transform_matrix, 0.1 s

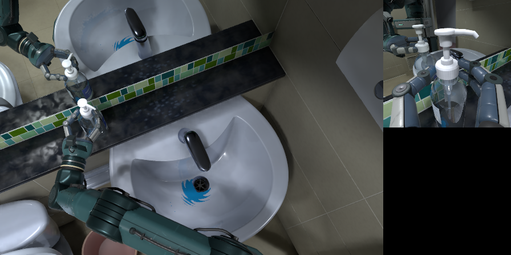R 625 -334 1010, 23 -97 1, -97 -23 0, 30, tips 0 -22 122, 10 22 123, -10 22 123. Camera 263 -39 1947, 8 -36 -93, -94 -34 5
matrix: -0.005 -0.974 0.225 0.625 0.010 -0.226 -0.974 -0.334 1.000 -0.002 0.011 1.010; gripper: 0.030; thumb: 0.000 -0.022 0.122; index: 0.010 0.022 0.123; middle: -0.010 0.022 0.123

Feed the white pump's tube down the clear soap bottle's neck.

matrix: -0.005 -0.974 0.225 0.625 0.011 -0.225 -0.974 -0.334 1.000 -0.003 0.012 1.009; gripper: 0.015; thumb: 0.000 -0.012 0.119; index: 0.010 0.014 0.121; middle: -0.010 0.015 0.121
